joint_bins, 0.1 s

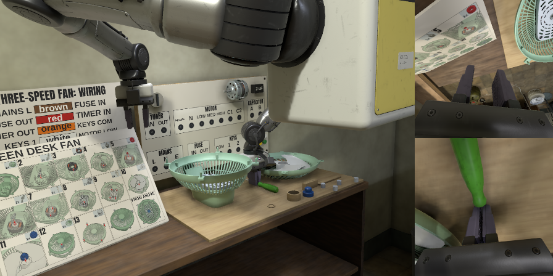R joints 79 37 -122 86 -99 51 -120, 514 -249 26, 0 0 -100, 7 100 0, 3. L joints 108 32 -120 99 103 -68 26, 541 163 293, 0 -1 -100, -56 -83 0, 32. Torso joints 431. Base. Camera -314 591 431, 77 -60 -20, -62 -78 -6

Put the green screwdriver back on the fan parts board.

128 128 128 128 128 128 128 37 128 128 128 128 128 128 128 88 128 128 128 128
